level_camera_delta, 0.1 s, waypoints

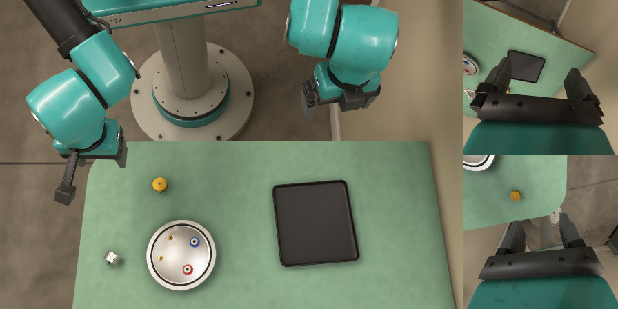R -236 739 274, -1 100 0, -100 -1 2, 62. L 181 709 364, 0 100 0, 98 0 18, 94. Camera 1769, -1 94 35, 100 1 0

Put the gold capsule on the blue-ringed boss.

R570579503499514499500 L500500500
